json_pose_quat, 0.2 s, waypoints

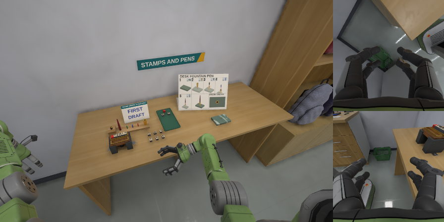R 500 -53 89, -11 92 -38, 99 11 0, 97, tips 18 -57 146, 18 56 146, -18 56 146, -18 -57 146. L 541 576 151, 0 0 -100, -58 -81 0, 37, tips 18 26 147, 18 -26 147, -18 -26 147, -18 26 147. Base. Camera 117 -9 788, 75 -11 -66, -15 -99 0
{"right": {"position": [0.500, -0.053, 0.089], "rotation": [0.417, -0.554, -0.619, -0.369], "gripper": 0.097, "thumb": [0.018, -0.057, 0.146], "index": [0.018, 0.056, 0.146], "middle": [-0.018, 0.056, 0.146], "ring": [-0.018, -0.057, 0.146]}, "left": {"position": [0.541, 0.576, 0.151], "rotation": [0.001, 0.952, -0.306, 0.001], "gripper": 0.037, "thumb": [0.018, 0.026, 0.147], "index": [0.018, -0.026, 0.147], "middle": [-0.018, -0.026, 0.147], "ring": [-0.018, 0.026, 0.147]}, "base": [0.000, 0.000, 0.000]}

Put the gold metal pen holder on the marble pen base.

{"right": {"position": [0.500, -0.054, 0.089], "gripper": 0.098, "index": [0.018, 0.057, 0.146], "middle": [-0.018, 0.057, 0.146]}, "left": {"position": [0.541, 0.575, 0.151]}, "base": [0.033, -0.054, 0.005]}
